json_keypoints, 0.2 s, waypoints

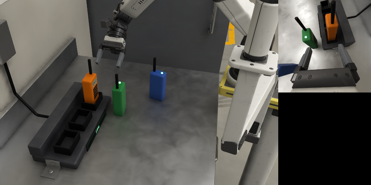R 565 136 147, -10 83 -56, 99 12 0, 68. Camera 111 872 674, 33 -72 -61, -91 -42 0
{"arm": {"points": [576.9, 37.3, 214.1, 521.3, 131.0, 147.4, 608.3, 141.7, 147.5]}}

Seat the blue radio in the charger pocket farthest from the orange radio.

{"arm": {"points": [539.5, -5.0, 215.2, 487.1, 89.9, 147.6, 574.5, 97.6, 147.6]}}
